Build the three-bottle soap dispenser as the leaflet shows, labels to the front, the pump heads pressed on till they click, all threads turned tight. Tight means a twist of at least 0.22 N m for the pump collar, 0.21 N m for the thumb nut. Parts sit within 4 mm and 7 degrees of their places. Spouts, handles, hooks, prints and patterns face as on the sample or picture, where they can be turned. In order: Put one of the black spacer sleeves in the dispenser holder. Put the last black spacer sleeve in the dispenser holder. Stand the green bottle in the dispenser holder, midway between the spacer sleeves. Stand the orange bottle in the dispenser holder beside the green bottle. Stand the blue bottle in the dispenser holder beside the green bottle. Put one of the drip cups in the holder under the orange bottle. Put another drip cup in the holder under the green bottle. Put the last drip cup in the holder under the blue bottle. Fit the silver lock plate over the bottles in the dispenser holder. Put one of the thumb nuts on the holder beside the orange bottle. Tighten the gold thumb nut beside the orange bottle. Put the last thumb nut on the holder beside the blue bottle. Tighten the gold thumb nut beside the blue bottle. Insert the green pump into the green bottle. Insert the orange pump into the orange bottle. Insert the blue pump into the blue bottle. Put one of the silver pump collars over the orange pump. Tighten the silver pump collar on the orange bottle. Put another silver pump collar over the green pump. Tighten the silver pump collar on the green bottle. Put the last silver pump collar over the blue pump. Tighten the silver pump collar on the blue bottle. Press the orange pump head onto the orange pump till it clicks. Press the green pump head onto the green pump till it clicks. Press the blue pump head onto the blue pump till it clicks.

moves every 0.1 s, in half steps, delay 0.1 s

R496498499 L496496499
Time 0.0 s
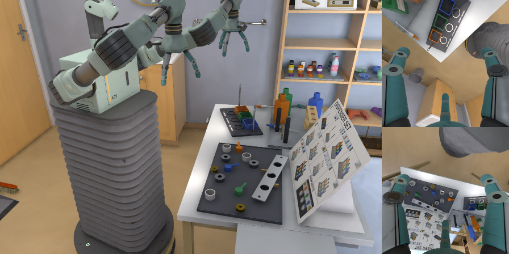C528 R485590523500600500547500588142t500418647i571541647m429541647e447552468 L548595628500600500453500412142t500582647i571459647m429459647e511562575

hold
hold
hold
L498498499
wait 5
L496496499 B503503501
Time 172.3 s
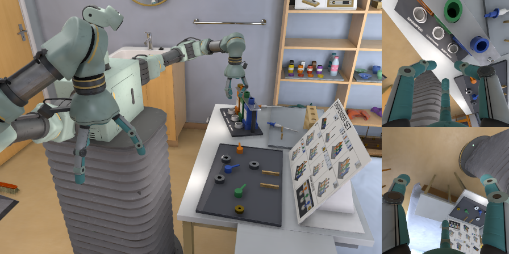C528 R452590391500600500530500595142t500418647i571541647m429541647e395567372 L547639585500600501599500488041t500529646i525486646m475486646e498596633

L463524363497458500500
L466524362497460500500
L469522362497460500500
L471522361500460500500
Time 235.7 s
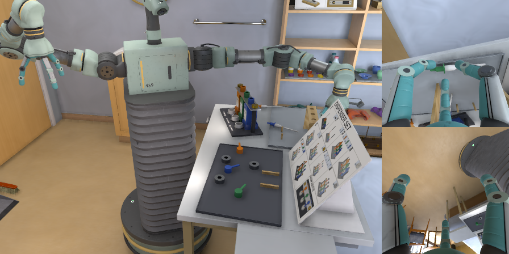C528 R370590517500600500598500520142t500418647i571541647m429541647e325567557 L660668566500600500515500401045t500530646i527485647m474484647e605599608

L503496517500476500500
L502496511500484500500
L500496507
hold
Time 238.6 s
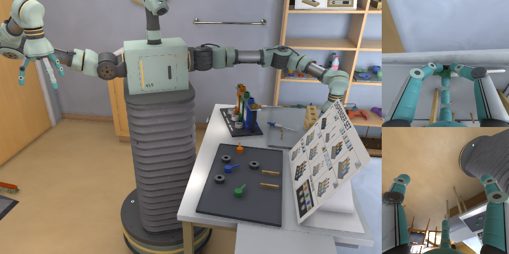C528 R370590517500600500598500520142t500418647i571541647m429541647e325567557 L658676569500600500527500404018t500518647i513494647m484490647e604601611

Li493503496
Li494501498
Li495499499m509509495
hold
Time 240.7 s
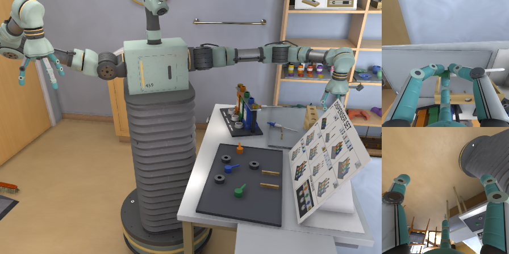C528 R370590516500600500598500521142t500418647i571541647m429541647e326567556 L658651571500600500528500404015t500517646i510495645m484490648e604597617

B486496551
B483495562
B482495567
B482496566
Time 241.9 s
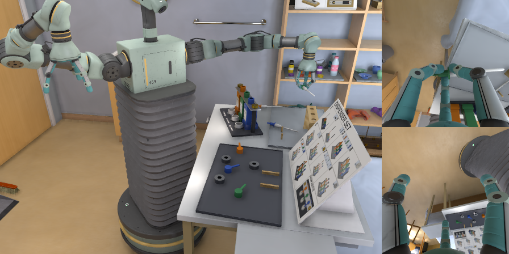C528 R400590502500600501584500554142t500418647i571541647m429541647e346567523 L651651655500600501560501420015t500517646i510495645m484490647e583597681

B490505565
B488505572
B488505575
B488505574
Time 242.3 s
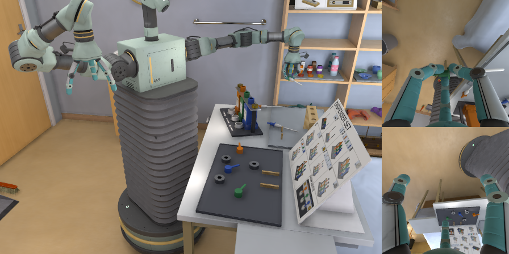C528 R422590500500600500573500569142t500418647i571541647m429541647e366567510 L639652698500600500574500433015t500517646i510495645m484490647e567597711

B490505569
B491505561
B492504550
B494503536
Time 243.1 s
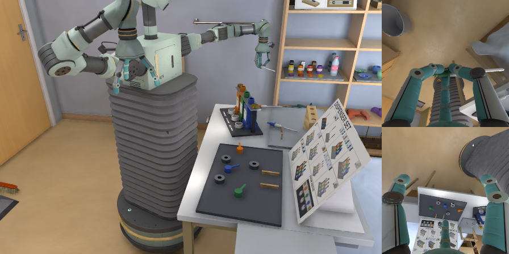C528 R450590503500600500554500584142t500418647i571541647m429541647e390567499 L614651746500600500588500452015t500517646i510495645m484490647e544597739

hold
hold
hold
hold
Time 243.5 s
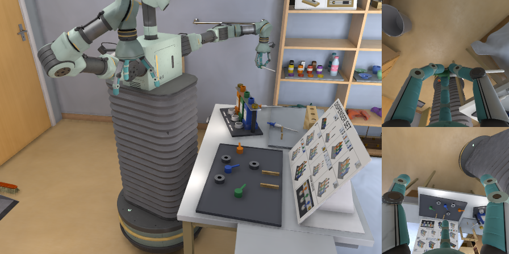C528 R450590503500600500554500584142t500418647i571541647m429541647e390567499 L614652746500600500588500452015t500517646i511495646m484490647e544597739

hold
L497490498499496504500
L496486492498488513500
L489476467494476525500
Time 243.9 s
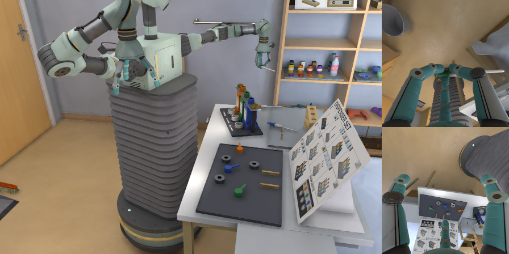C528 R450590502500600500554500584142t500418647i571541647m429541647e390567499 L614651746499600500588501453015t500517646i511495646m484490647e545596737

L479470436492464536500
L470462405491460540500
L462458384492462539500
L458456374493468534500
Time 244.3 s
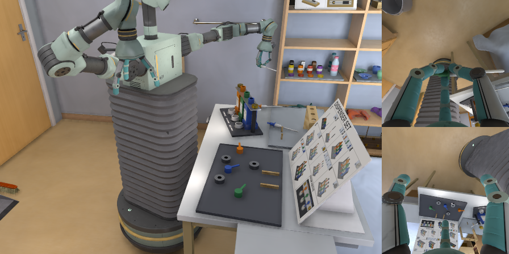C528 R450590502500600500554500584142t500418647i571541647m429541647e390567499 L610647735480598493594517471015t500517646i511495646m485490647e553593730

L453456370493472530500
L453458370493472530500
L453460370493470534500e519482477
L456460370496468539500e528474464
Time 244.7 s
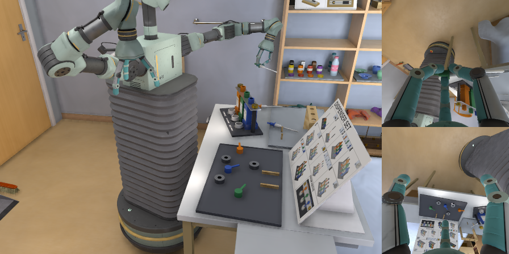C528 R450590502500600500554500584142t500418647i571541647m429541647e390567499 L603640713465592485593533486015t500517646i511495646m484490647e554591728

L456460370500466544500e531472456
L456460370502468548500e534472448
L454460371504468550500i497498499m510510494e536478447
L454460371505470551500e534486446
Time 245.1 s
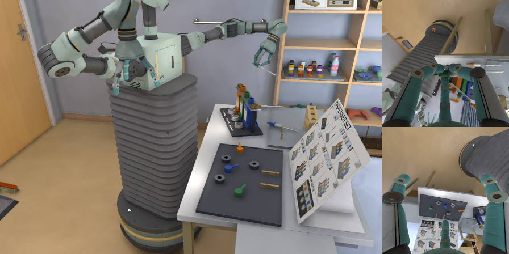C528 R450590502500600500554500584142t500418647i571541647m429541647e390567499 L595633691446581476583556503015t500517646i511495646m484490647e559587721

L454460371505470551500e536498447
L454462371507470552500e531508451
L454462371508470550500e530520455
L454464371510472551500e527524455
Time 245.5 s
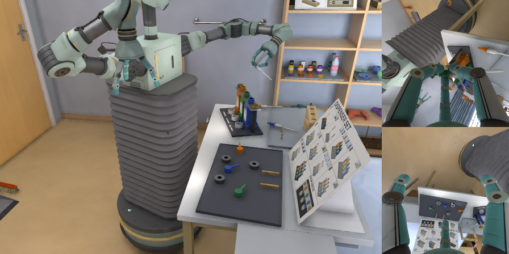C528 R450590502500600500554500584142t500418647i571541647m429541647e390567499 L588627669429563468561577518015t500517646i510495645m484490647e564587713

L454462371512476553500e528528451
L454462371515480555500e532532442
L456462370516484556500e532532434
L456462370516486556500
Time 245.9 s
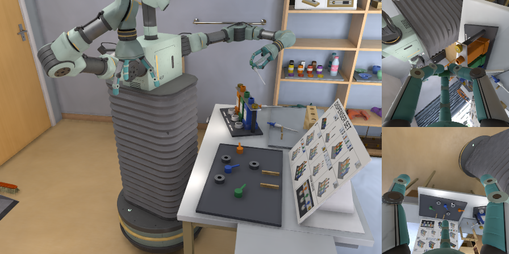C528 R450590502500600500554500584142t500418647i571541647m429541647e390567499 L580620646418542462532590531015t500517646i510495645m484490647e569592704

L454464371516486556500
L453464373518486554500
L454464379516488553500
L462468399513490544500
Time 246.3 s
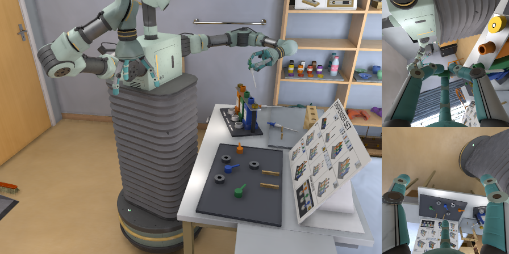C528 R450590502500600500554500584142t500418647i571541647m429541647e390567499 L573614624411519459500591541015t500517646i510495645m484490647e573597694

L472476426510492534500
L483486458506494519500
hold
L497496498
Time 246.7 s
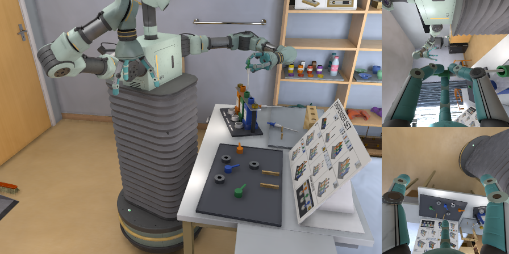C528 R450590502500600500554500584142t500418647i571541647m429541647e390567499 L568610612410504456482587546015t500517646i510495645m484490647e574599690

hold
hold
hold
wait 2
L499498504
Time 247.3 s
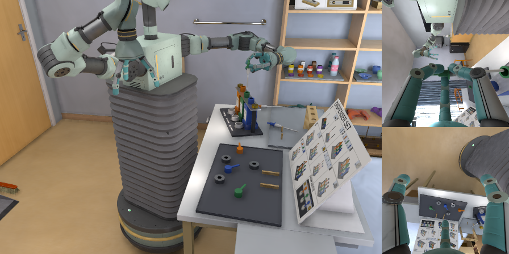C528 R450590502500600500554500584142t500418647i571541647m429541647e390567499 L569610611411504455481587546015t500517646i510495645m484490647e574599690

hold
hold
L498500503
hold
hold
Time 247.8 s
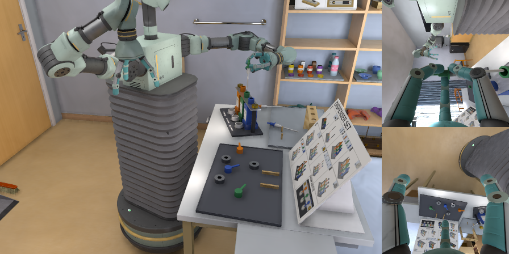C528 R450590502500600500554500584142t500418647i571541647m429541647e390567499 L569610612411504455481587546015t500517646i510495645m484490647e574599690

hold
L497498500
L498504499497500500500
L500508497496500502500
L500512497
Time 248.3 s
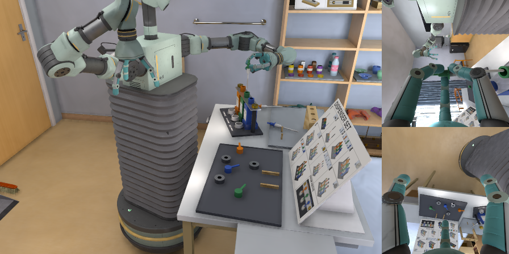C528 R450590502500600500554500584142t500418647i571541647m429541647e390567499 L569611612411504455481587545015t500517646i510495645m484490647e574600690

L498510499
L497512500
L497512500
hold
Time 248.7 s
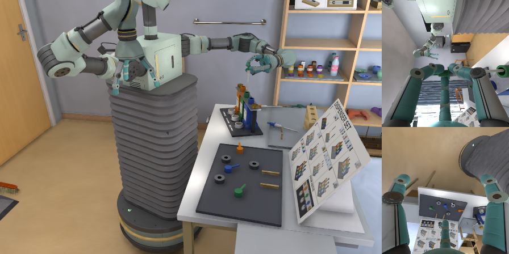C528 R450590502500600500554500584142t500418647i571541647m429541647e390567499 L569613611411502455480588544015t500517646i510495645m484490647e575601689

hold
hold
L498498503
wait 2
L499512502
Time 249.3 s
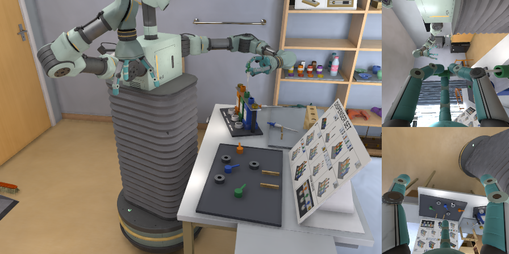C528 R450590502500600500554500584142t500418647i571541647m429541647e390567499 L569614611411502455480588544015t500517646i510495645m484490647e575602689

L499528502
L497552500
L497568500
L499578502498500499500
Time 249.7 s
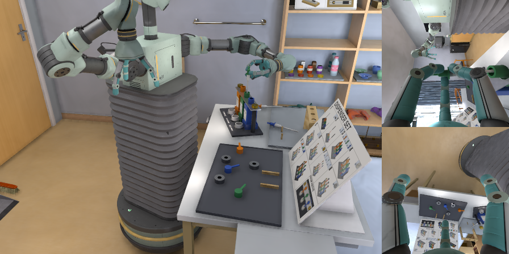C528 R450590502500600500554500584142t500418647i571541647m429541647e390567499 L569621611411502455480588544015t500517646i510495645m484490647e575605688

L499576502
L498562503
L496546502
L496534502
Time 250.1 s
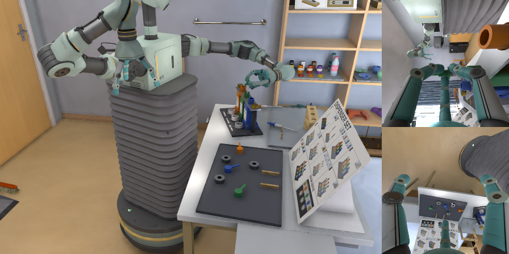C528 R450590502500600500554500584142t500418647i571541647m429541647e390567499 L569633611410502455481588543015t500517646i510495645m484490647e574611686

L497526500t500495498i498498500m508508496
L499516502t500498499i499499500m503503499
Lt500501500i501500500m499500500
Lt500503500i502499500m498499500
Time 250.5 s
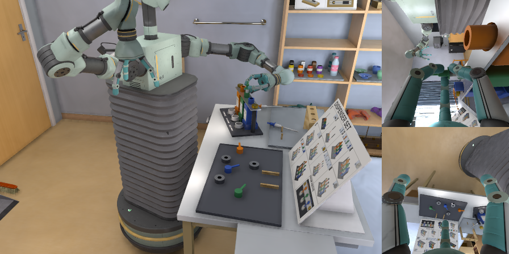C528 R450590502500600500554500584142t500418647i571541647m429541647e390567499 L569636611410502455481588543016t500517647i511495645m484489648e574613685

L498498503t500504500i503498500m497499499
Lt500504500i504497500m497498499
Lt500511500i513492501m491495499
Lt500510500i512492501m492496500
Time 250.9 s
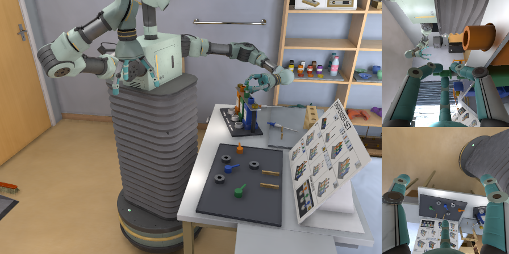C528 R450590502500600500554500584142t500418647i571541647m429541647e390567499 L569637611410502455481588544027t500523647i516492646m480487647e574613685

Lt500507500m494498500
hold
Li502498500
hold
Lt500502500
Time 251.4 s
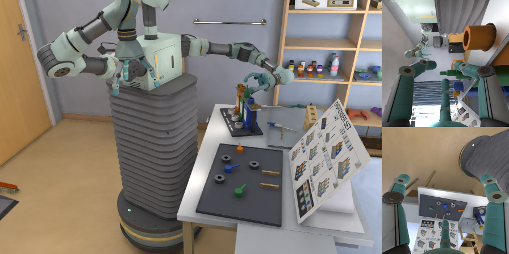C528 R450590502500600500554500584142t500418647i571541647m429541647e390567499 L569636611410503456481588544043t500529646i526485646m474485647e574613685

hold
L497498505
L503498510
L509496511
L518490513
L521478512
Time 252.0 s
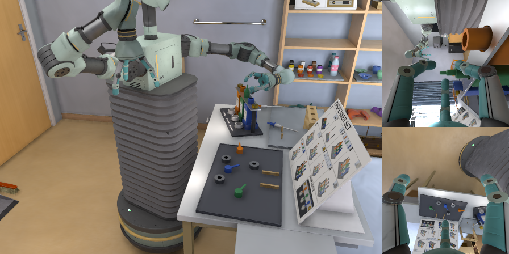C528 R450590502500600500554500584142t500418647i571541647m429541647e390567499 L570636613411503455481588544044t500531646i526485646m474485647e574613685

L522454511t500499500
L522436511
L519434508
L513446507
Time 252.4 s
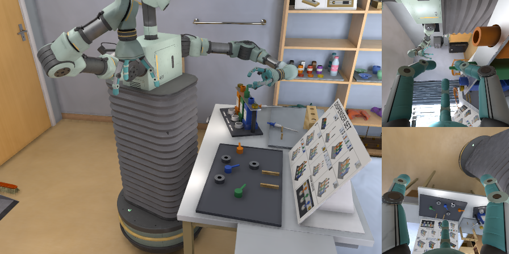C528 R450590502500600500554500584142t500418647i571541647m429541647e390567499 L575628614411503455481588544044t500530646i526485646m474485647e575609685

L507466505
hold
hold
hold
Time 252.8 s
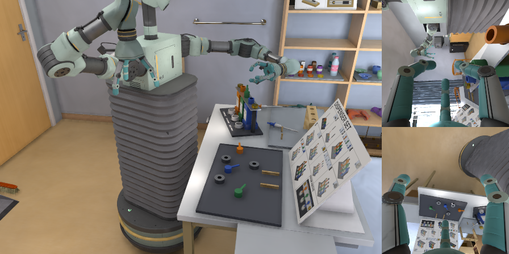C528 R450590502500600500554500584142t500418647i571541647m429541647e390567499 L576624615411503455481588544044t500530646i526485646m474485647e575607685

hold
L502498504505500493500
L510496507509500484500
L522494514514500470500
L532492518520500458500
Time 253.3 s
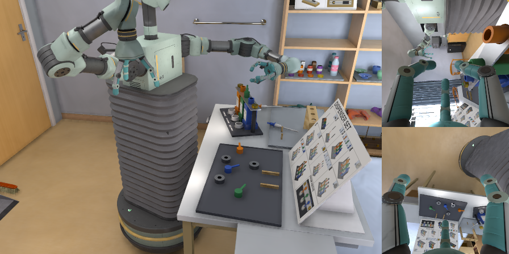C528 R450590502500600500554500584142t500418647i571541647m429541647e390567499 L578624615411511456487587547044t500530646i526485646m474485647e575604685

L538492522523500450500
L540490524526500447500
L540492524527500445500
L540490524527500445500
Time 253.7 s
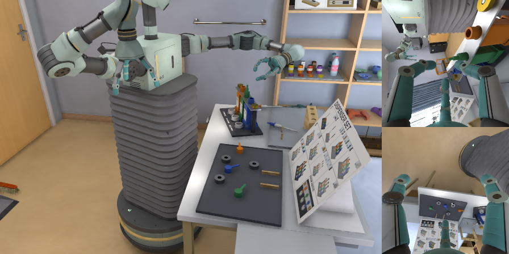C528 R450590502500600500554500584142t500418647i571541647m429541647e390567499 L585624619419542459512580559044t500530646i526485646m474485647e576594685

L540492524527500445500
L540492524527500445500
L541494522527500445500
L539492521527500445500
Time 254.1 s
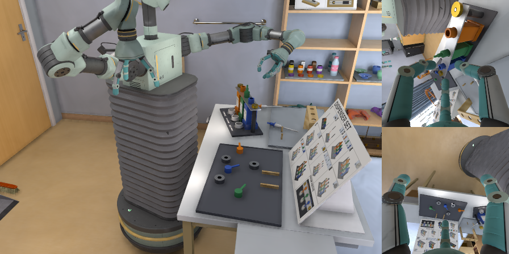C528 R450590502500600500554500584142t500418647i571541647m429541647e390567499 L592624623437571469534562571044t500530646i526485646m474485647e574584686

L539494521527500445500
L538494522527500445500
L538494522527500445500
L539494521525500444500
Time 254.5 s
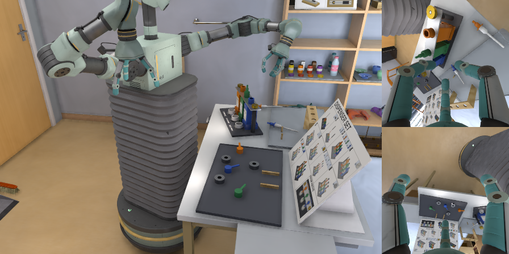C528 R450590502500600500554500584142t500418647i571541647m429541647e390567499 L600624627463591482550536579044t500530646i526485646m474485647e572577688

L538496520527500445500
L535496520526500447500
L530496517521500456500e492472501
L522496514516500467500
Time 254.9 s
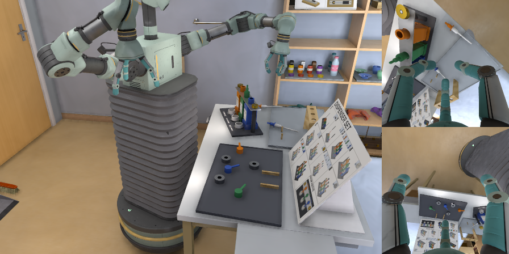C528 R450590502500600500554500584142t500418647i571541647m429541647e390567499 L607624630492600496557508582044t500530646i526485646m474485647e571572690

L511498508508500481500
L504498505
hold
hold
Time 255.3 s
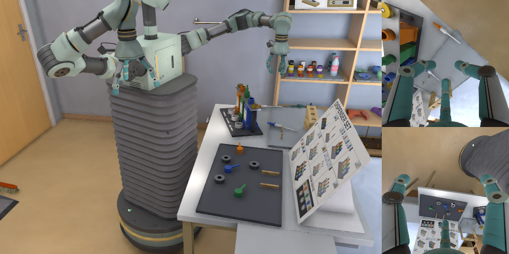C528 R450590502500600500554500584142t500418647i571541647m429541647e390567499 L609624631500600500557500582044t500530646i526485646m474485647e570570690

hold
B500500501
B504500511
B509501525
B513502536
B512502533
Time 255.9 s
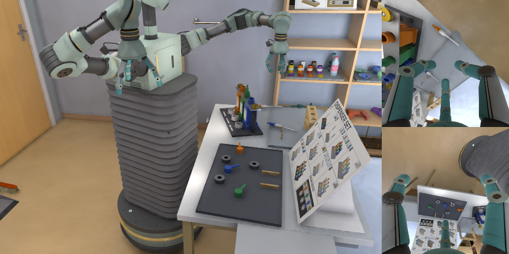C528 R457590501500600500550500586142t500418647i571541647m429541647e400567494 L610624638500600500553500585044t500530646i526485646m474485647e569571696

B507501519
hold
hold
hold
